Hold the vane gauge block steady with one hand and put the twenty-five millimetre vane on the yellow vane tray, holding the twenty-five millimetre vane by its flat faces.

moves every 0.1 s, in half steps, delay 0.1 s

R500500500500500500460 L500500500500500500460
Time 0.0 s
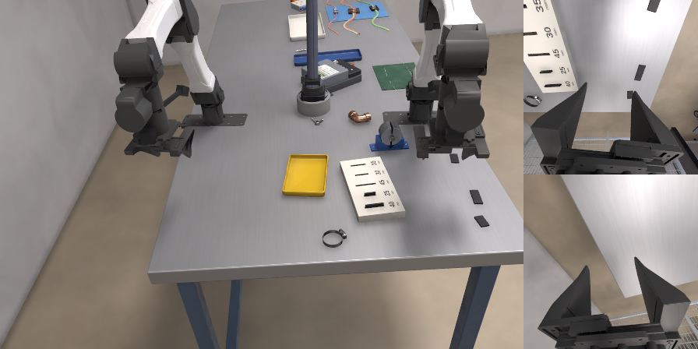C538 R431648464502600504599499485075 L578650441500600504599500485075

R513500501498496501460 L496500499498504501460
R529500500494492500460 L489500499497510503460
R554500501487486499473 L481502499495518506473
R580498502482480501500 L470502498494526508500
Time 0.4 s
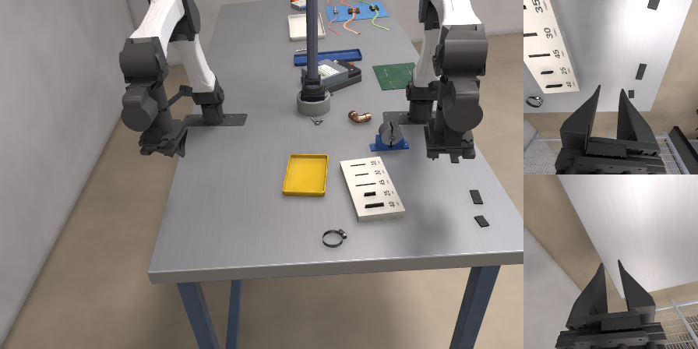C538 R435649464502600502599499489016 L577650441499600503598501481025

R599496503477474500500 L464504498493530510500
R607496504475472501500 L462504498491534513500
R612500505475472501500 L462506498491536513500
R614504507475472501500 L460506499489536512500
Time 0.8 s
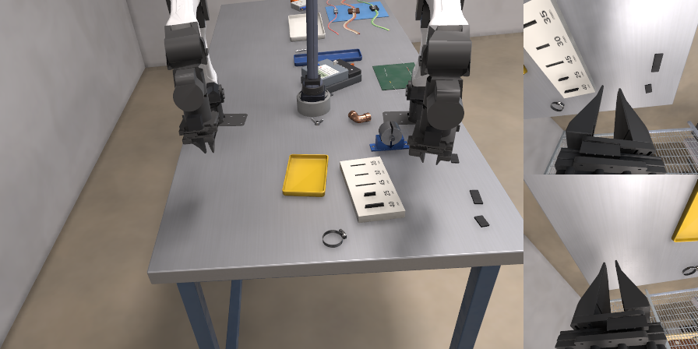C538 R454648464502599487600499507016 L570651441493600499592507460024

R616504506475470501500 L458506500489536512500
R618504505473470501500 L458506500491536513500
R615504502473472501500 L460508499491536513500
R614506505475472499500 L458510500491538513500
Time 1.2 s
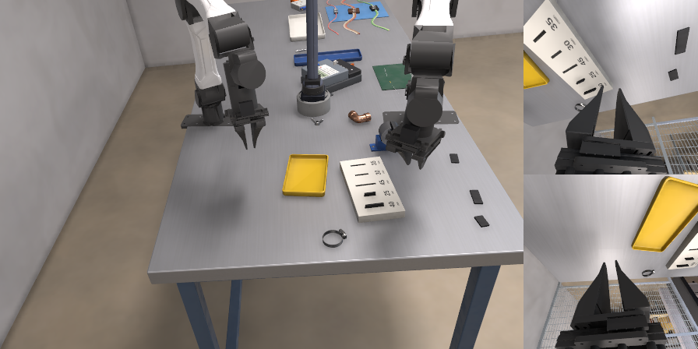C538 R480650465507595469595503530016 L561653440483598496577510437024

R612508505475472501500 L459510501491538513500
R614510507475470501500 L458510500489536513500
R618510505475470501500 L460510499489536512500
R619514507475470501500 L461510501489536512500
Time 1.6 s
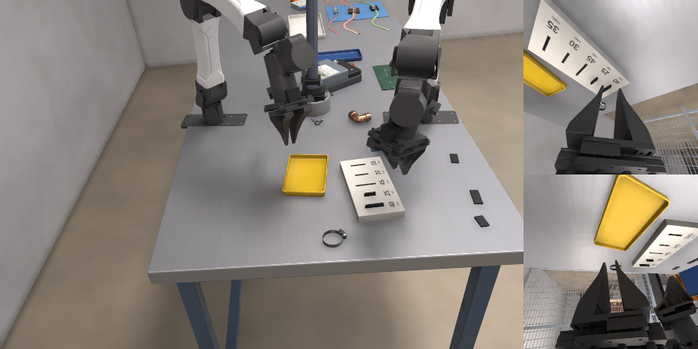C538 R500651466514589457588508546016 L555655440475597495560512421024

R619516507476470503500 L461510501491536513500
R618516505473470501500 L461512501491538513500
R619516501473470500500 L460514497489538513500
R616520500473470501500 L460518499491536513500
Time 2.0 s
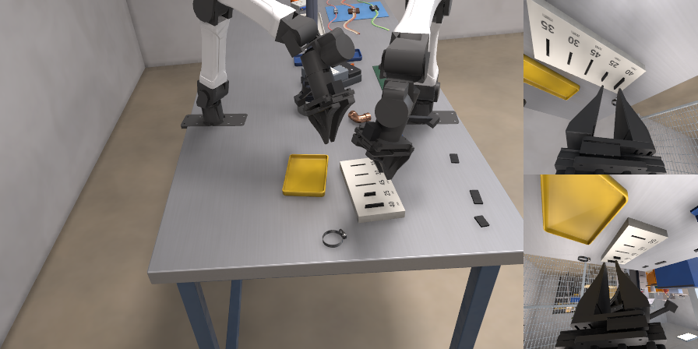C538 R523654467523581446577518561016 L547658440466594496538510408024

R606522501475472501500 L465518500493534510500
R591526505479474500500 L471520500493530510500
R570524505484480501500 L477522500494524508500
R552518500488486501500 L486518502497516505500
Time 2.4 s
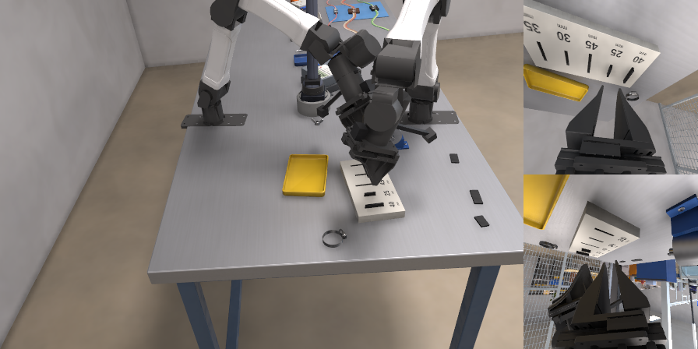C538 R542659468534572440565528570016 L541661440459591499517506402024

R532512497492492500500 L490512501499510502500
hold
hold
R504500499
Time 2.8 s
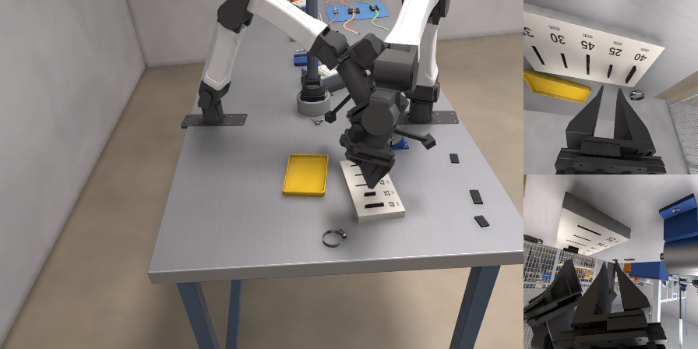C538 R547661468537570439562531572016 L540662440458591500511505401024

hold
R497512490498496507500 L497510505502504501500
R485530477499494519500 L496520507
R483542478499494519500 L495528510502504499500
R487546485 L498530507504504499500
R491540496502498506500 L497530505
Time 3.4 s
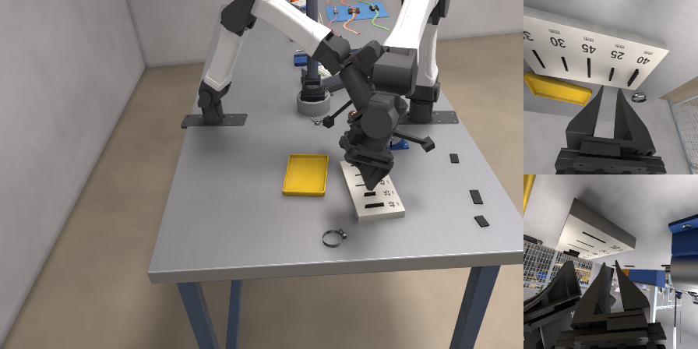C538 R545665465532573440557536574016 L540665441458591501510506401024

R487538506506498507500 L497528503
R481542514511500509500 L499524502
R473554522515498515500 L498520501
R470562525517498516500 L497514503
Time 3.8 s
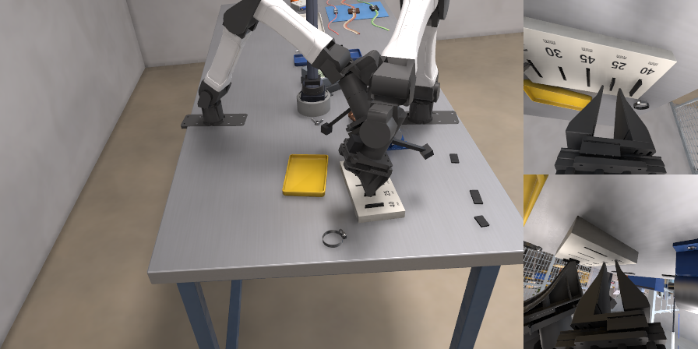C538 R544670465532574441555536575016 L540669441458591502509507401024

L497510503
R470562525
hold
L497508503502502499476
hold
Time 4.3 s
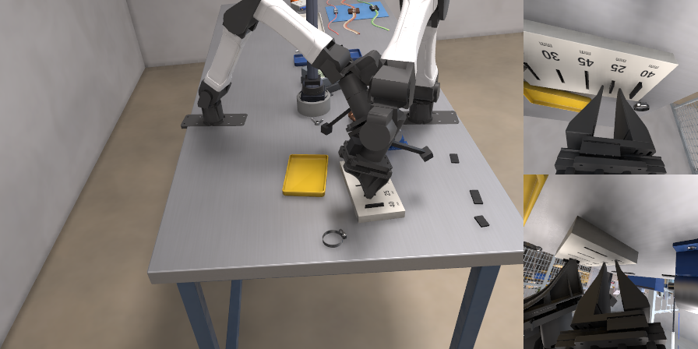C538 R544670465532574441555537575016 L540670441458591502509507401024

hold
hold
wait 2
L499494502
L499482502
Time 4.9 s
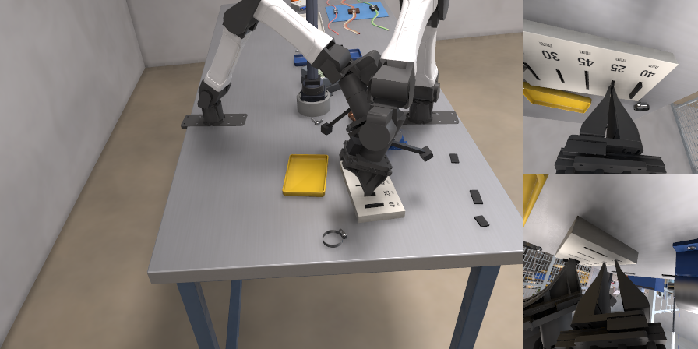C538 R544670465532574441555537575016 L540670441458591502508506401003

L495468504
L493462504501502502500
L482460511501508502500
L467464522499518502500
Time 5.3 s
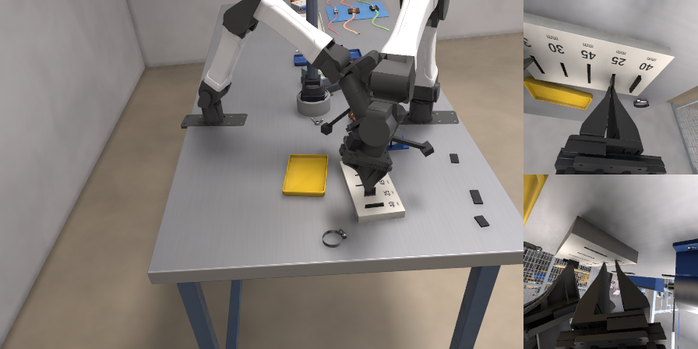C538 R544670465532574441555537575016 L540666441459591503508508401003

L446472536499526502500
L432480547499532502500
L427488550499534502500
L425496551499534502500
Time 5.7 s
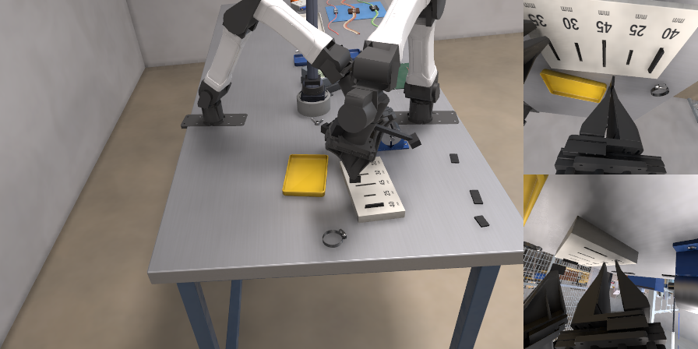C538 R544670465532574441555537575016 L531661447459591510493507401003

L426508555500534500500
L429516556502534499500
L433520550502532499500
L441522542500528500500
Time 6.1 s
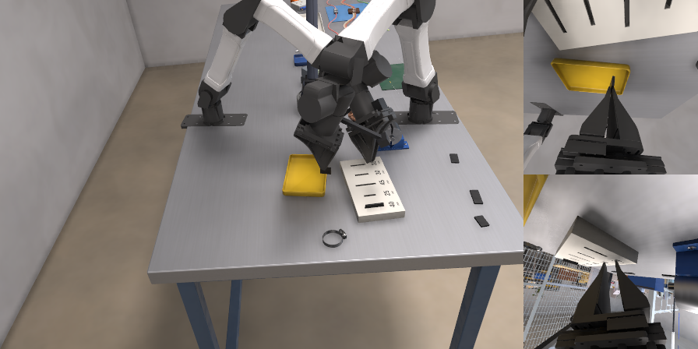C538 R544670465532574441555537575016 L516662458462591518470506405003

L457520531500522500500
L469518521501516502500
L480512510
L488506503500504500500
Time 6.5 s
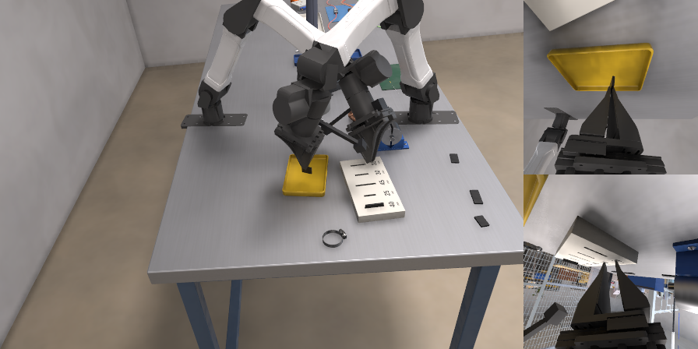C538 R544670465532574441555537575016 L507666464465590524455506411003

hold
L496500501
L498502501
L498512501502502499500
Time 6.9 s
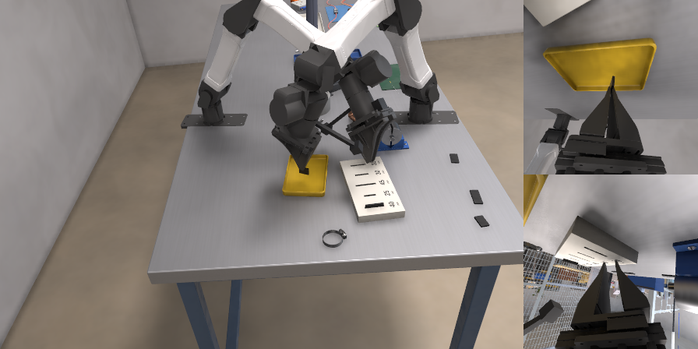C538 R544670465532574441555537575016 L507666464465591524455506411003

L499522504502504499500
L499528504
L499528504502504499500
L499524504
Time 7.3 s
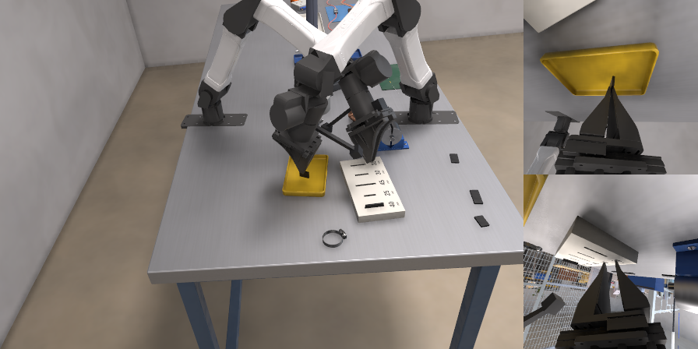C538 R544670465532574441555537575016 L507670464466590525454507412003

L499518504
L499512504
hold
hold
L500510500500500500527
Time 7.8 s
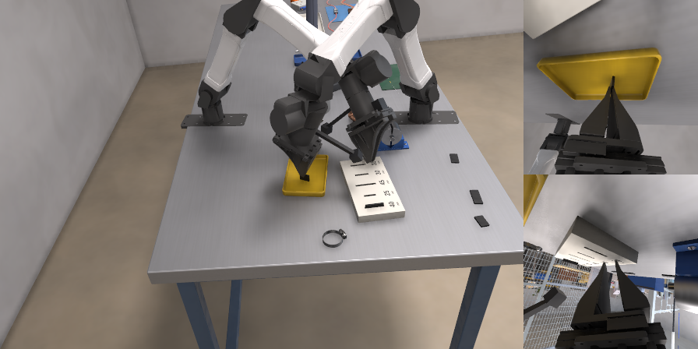C538 R544670465532574441555537575016 L507671465466590526453507412003

hold
L500508500
hold
R474552520514500513500 L502496499
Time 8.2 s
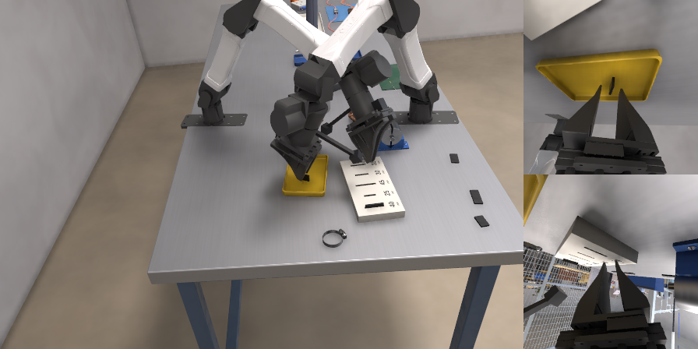C538 R544670465532574441555537575016 L507672465466590525453507412030

R486530510506500507500 L504478499
R493506504503500503500 L509452495
R491482498501502502500 L517424487
R485454504500500500500 L532410474
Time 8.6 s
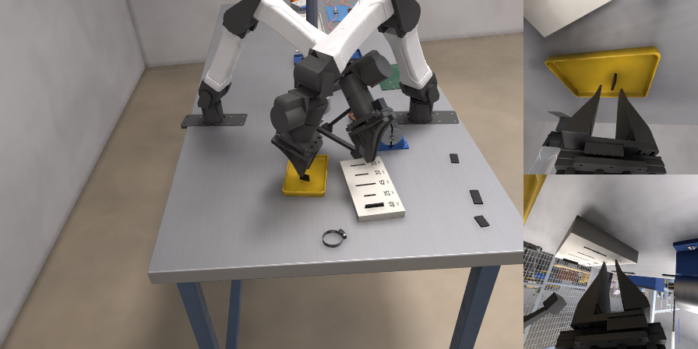C538 R544669465531574440556537575016 L508667464467591526453509412030

R479426512 L547410468
R475416515 L553424468501500502500
R471430517 L549440474
R477458515 L534458480
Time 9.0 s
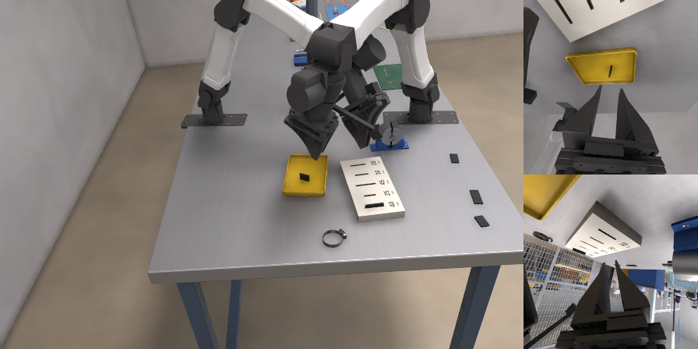C538 R540657468532573440556537575016 L517652458466591526453508412030

R482486509501502502500 L516476491
hold
hold
hold
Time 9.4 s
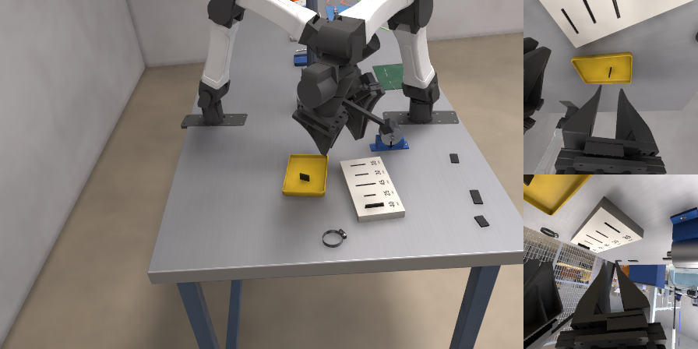C538 R538654469532573440556537574016 L521649456467591526453508412030

hold
hold
hold
hold
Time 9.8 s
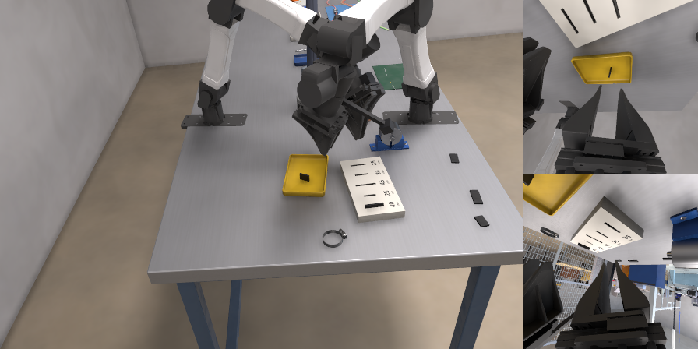C538 R538654469532573440556537574016 L521649456467591526453508412030

hold
hold
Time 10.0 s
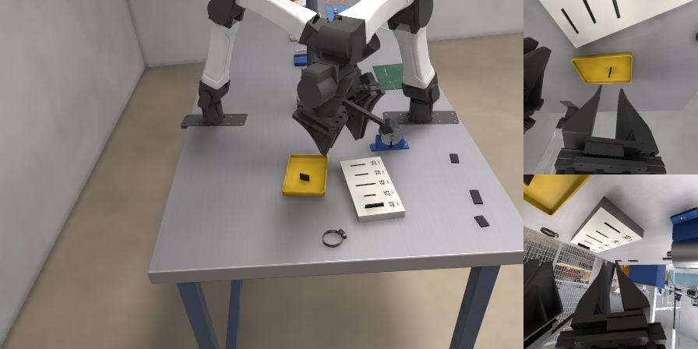C538 R538654469532573440556537574016 L521649456467591526453508412030

hold
hold
hold
hold
hold
hold
hold
hold
hold
hold
hold
hold
hold
hold
hold
hold
hold
hold
hold
hold
hold
hold
hold
hold
hold
hold
hold
hold
hold
hold
hold
hold
hold
hold
hold
hold
hold
hold
hold
hold
hold
hold
hold
hold
hold
hold
L500492500
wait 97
done
